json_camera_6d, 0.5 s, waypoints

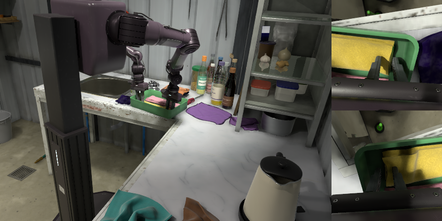R 23 -4 1549, -14 87 47, -81 -37 45, 24. L -163 -64 1660, 5 93 35, -82 -16 54, 24. Camera 676, 5 -91 -42
{"right": {"position": [0.023, -0.004, 1.549], "rotation": [-0.566, 0.319, -0.760, -0.812, -0.374, 0.447], "gripper": 0.024}, "left": {"position": [-0.163, -0.064, 1.660], "rotation": [-0.564, 0.319, -0.762, -0.825, -0.162, 0.542], "gripper": 0.024}}

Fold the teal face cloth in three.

{"right": {"position": [0.031, -0.082, 1.519], "rotation": [-0.565, 0.318, -0.761, -0.821, -0.305, 0.482], "gripper": 0.024}, "left": {"position": [-0.154, -0.143, 1.631], "rotation": [-0.564, 0.323, -0.760, -0.825, -0.239, 0.511], "gripper": 0.024}}
